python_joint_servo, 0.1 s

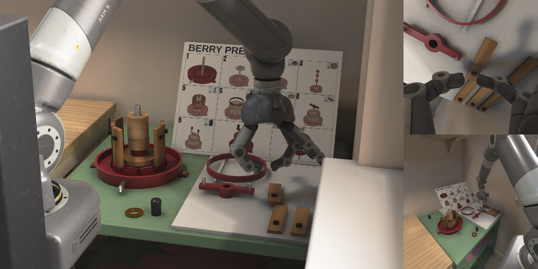R joints 22 37 -15 95 -9 59 6, 530 -330 83, -6 -4 -100, 49 -87 1, 19, tips 0 -22 158, 30 125 157, 0 20 160, -30 125 157. Torso joints 694. Base. Camera -818 -510 683, 91 22 -36, 24 -97 1
arm.servo_j([0.388, 0.644, -0.258, 1.663, -0.161, 1.024, 0.112])
arm.gripper.move(0.019)
arm.move_thumb(0.000, -0.022, 0.158)
arm.move_index(0.030, 0.125, 0.157)
arm.move_middle(0.000, 0.020, 0.160)
arm.move_ring(-0.030, 0.125, 0.157)
torso.move(0.694)
base.move(0.000, 0.000, 0.000)

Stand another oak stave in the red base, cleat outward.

arm.servo_j([0.373, 0.703, -0.327, 1.649, -0.097, 1.015, 0.327])
arm.move_index(0.030, 0.125, 0.158)
